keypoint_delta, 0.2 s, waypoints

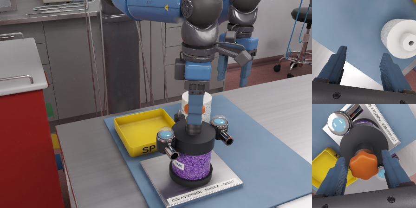R 84 360 617, 0 100 0, -11 0 -99, 59. L 216 391 848, -6 99 -10, -78 2 63, 58. Base. Camera 555, 0 49 87, 100 0 0

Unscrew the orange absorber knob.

R500500500497499471503500528 L500500500 B500500500
